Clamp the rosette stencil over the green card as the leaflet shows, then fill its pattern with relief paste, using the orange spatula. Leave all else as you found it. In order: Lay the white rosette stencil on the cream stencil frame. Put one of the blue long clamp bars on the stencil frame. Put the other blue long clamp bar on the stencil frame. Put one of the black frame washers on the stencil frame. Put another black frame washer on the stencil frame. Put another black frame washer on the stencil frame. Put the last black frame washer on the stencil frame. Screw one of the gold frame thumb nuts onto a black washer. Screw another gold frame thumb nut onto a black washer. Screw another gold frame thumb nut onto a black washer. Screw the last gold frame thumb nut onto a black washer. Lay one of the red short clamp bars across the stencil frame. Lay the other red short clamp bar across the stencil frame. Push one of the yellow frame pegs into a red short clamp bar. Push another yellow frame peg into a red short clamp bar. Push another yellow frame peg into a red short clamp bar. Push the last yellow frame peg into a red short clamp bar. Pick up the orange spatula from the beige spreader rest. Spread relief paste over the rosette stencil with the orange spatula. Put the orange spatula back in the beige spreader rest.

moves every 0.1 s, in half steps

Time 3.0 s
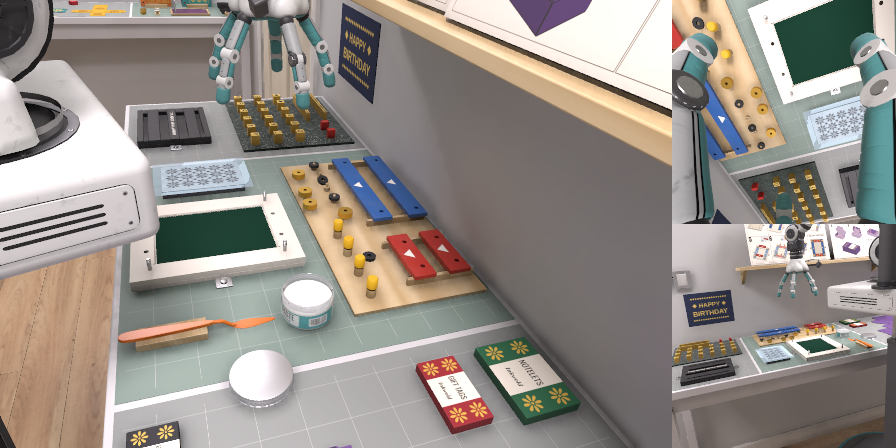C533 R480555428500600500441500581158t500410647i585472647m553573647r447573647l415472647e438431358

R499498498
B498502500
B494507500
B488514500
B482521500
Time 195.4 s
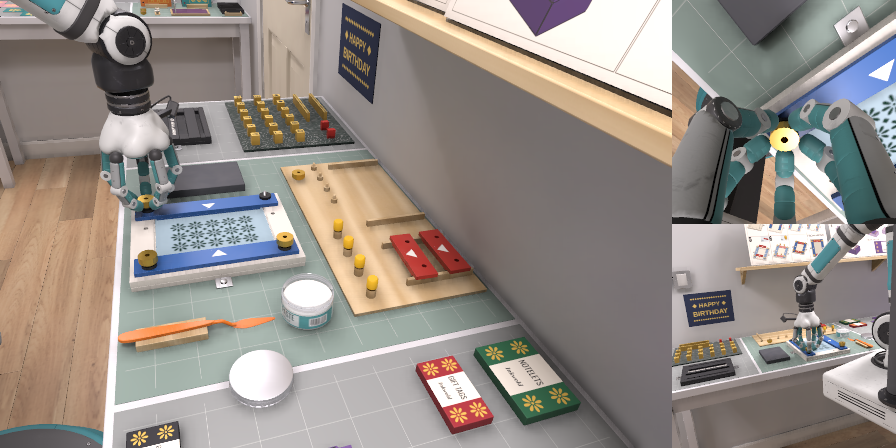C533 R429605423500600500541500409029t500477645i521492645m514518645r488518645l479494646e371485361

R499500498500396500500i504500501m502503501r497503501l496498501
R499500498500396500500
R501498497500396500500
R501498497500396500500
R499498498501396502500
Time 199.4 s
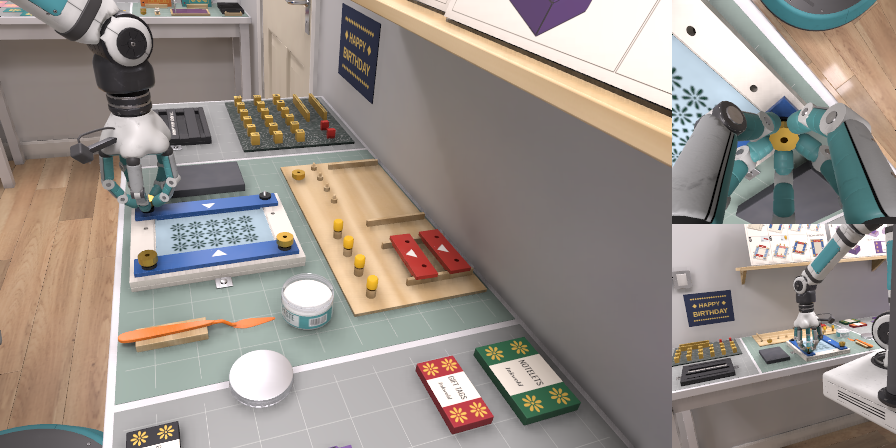C533 R429605423500600500489500599020t500482645i518494645m511514645r490514645l483495645e372485361

R499496498500604500500
R499496498502604499500
R499496498500604500500
R499494498500604500500
R499494498500604500500
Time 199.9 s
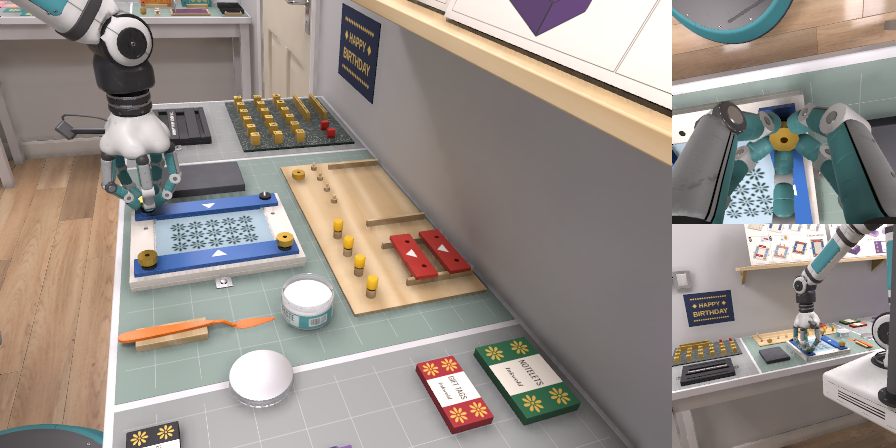C533 R429605423500600500577500564020t500482645i518494645m511514645r490514645l483495645e372485361

R499496498502604499500
R499496498502604499500
R499494498500604500500
R500494500500604500500
R500496500502604499500
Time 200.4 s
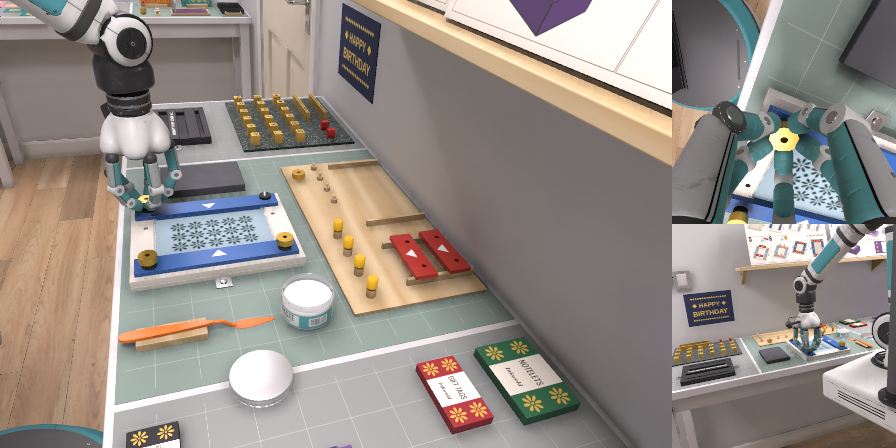C533 R429605423500600500596500471020t500482645i517494645m511514645r490514645l483495645e372485361

R500494500502604499500
R500494500500604500500
R500494500500604500500i481505488m486485488r513484487
R500494500502604499500
R500494500502604499500
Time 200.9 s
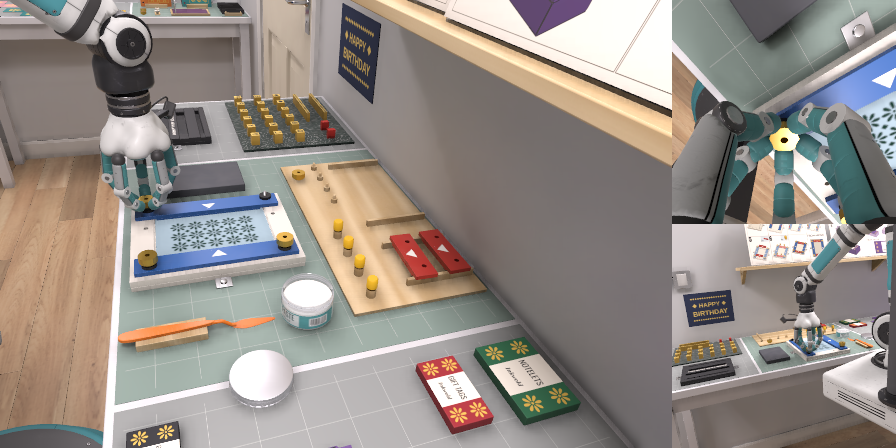C533 R429605423500600500528500404020t500482645i517494645m511514645r490514645l483495645e372485361

R500494500500604500500t500508496i489503494m492491494r507490494l512503494
R502494499500604500500t500501500i499500500m499499500r501499500l501500500
R502496499500582500500t500499500i501500500m500500499r499500500l499500500
R502498499500526500500m500500499r500500499
R501500497500470500500t500499499i500500499m500500499r500500499l500499499
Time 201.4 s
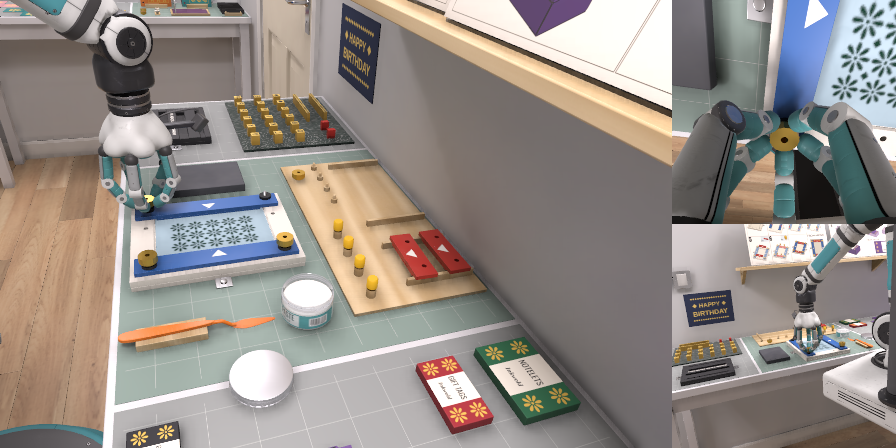C533 R429605423500600500457500410024t500480646i519494646m512516646r488516646l481495646e372485361

R501500497500430500500i501500499m500500499r500500499l500499499
R501500497500408500500t500496500i504498500m503503500r498503499l496499499
R499500498500400500500t500494501i506498501m505506500r496506500l493498500
R499500498500398500500m504505501r496506500l493498501
R499498498500398500500t500496501r497504501
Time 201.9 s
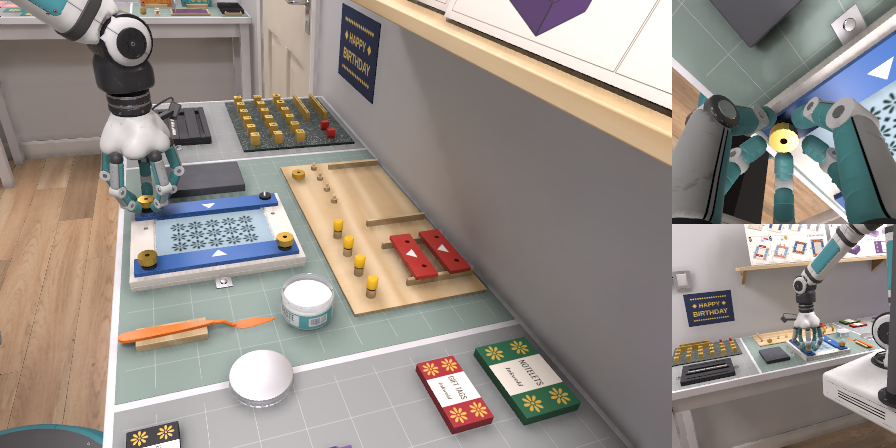C533 R429605423500600500537500407035t500475646i524492646m515521646r485521646l476492645e372485361

R501498497500398500500i502499501r499501501l498499501
R501498497500400500500
R499500498500400500500
R499500498501398502500
R499498498501398502500
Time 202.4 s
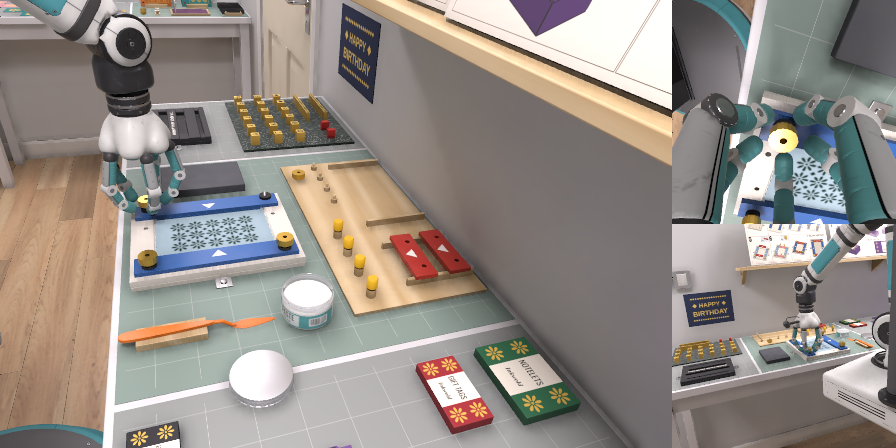C533 R429605423500600500598500478039t500473646i526492647m516522646r484522647l473491646e372485361

R501498497500400500500
R501498497500400500500
R499500498500398500500
R499500498500398500500
R499498498500400500500
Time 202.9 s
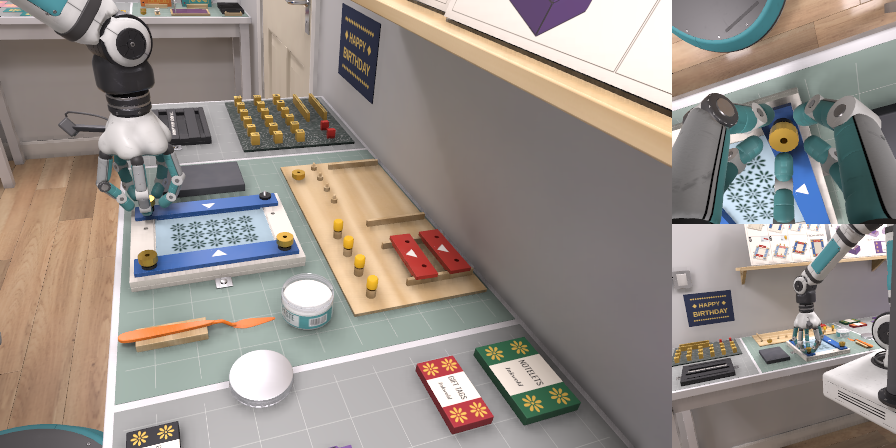C533 R429605423500600500574500568039t500473646i526492647m516522646r484522647l473491646e372485361

R501498497500400500500
R501498497500398500500
R499498498500398500500
R500498500500400500500
R499500498500400500500
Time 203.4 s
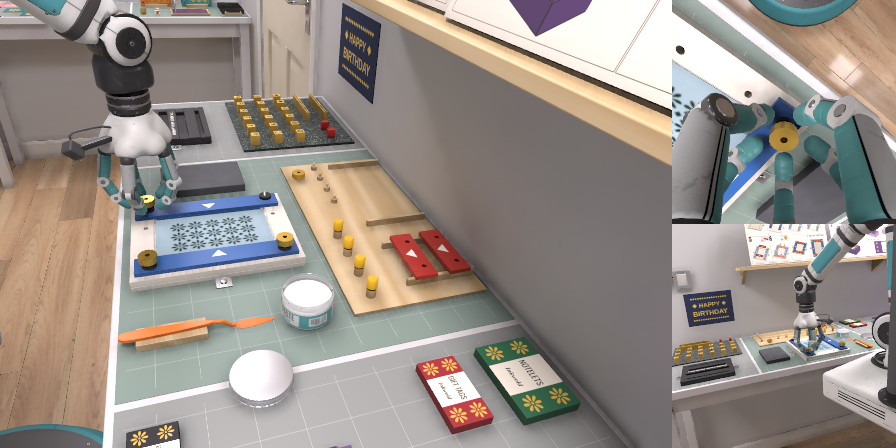C533 R429605423500600500487500599039t500473646i526492647m516522646r484522647l473491646e372485361

R501500497500398500500
R501498497500398500500
R499498498500398500500
R499498498500400500500
R501500497500400500500
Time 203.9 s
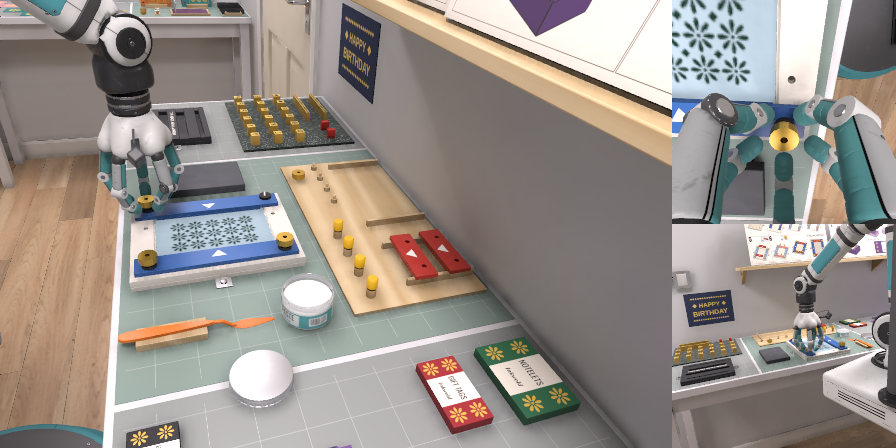C533 R429605423500600500411500546039t500473646i526492647m516522646r484522647l473491646e372485361

R501500497500398500500
R499498498500398500500t500501500i499501500m499500500r501499500l501501500
R499498498500400500500t500505500i495502500m497497500r503496500l505502500
R499498498500404500500l508503500
R502500499502438499500t500505500i495501500m498497500r503496500l505501500
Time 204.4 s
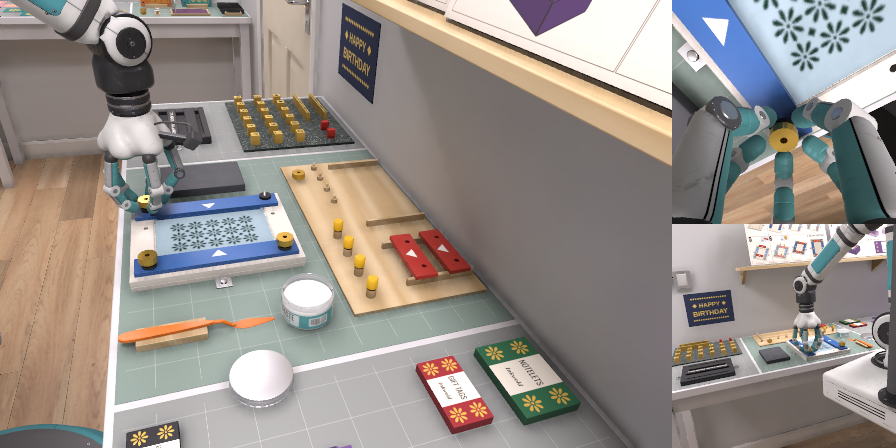C533 R429605423500600500411500454032t500476646i522493647m514520646r486519647l477493647e372485361

R502500499502476499500t500505500i495501500m498496500r503496500l505502500
Rt500504500i496501500m498496500r503496500l504501500
R499498498t500503500m498496500l503501500
R499498498500506500500t500502498i495502497m498497498r503496497l504501497
R499498498500540500500t500507496i489504494m494493495r507491494l510503494
